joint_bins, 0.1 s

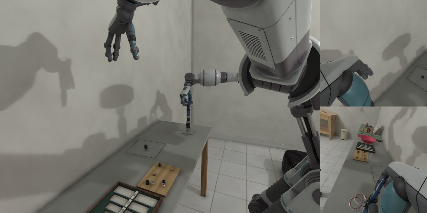R joints 87 56 -70 86 118 -79 -56, 675 -282 238, -24 7 -97, 10 99 4, 18, tips 24 31 133, 25 85 135, 9 55 92. L joints 31 110 17 119 101 -72 34, 543 425 638, 0 0 -100, -100 0 0, 119, tips 21 14 152, 30 -130 154, 6 -130 154. Torso joints 497. Camera -7 860 622, 63 -73 -28, -77 -64 -5

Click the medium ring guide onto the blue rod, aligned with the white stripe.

133 124 128 120 129 124 127 38 128 128 128 128 128 128 128 128 128 128 128 128 128 128 128 128 255 128 128 128 128 128 128 128 128 128 128
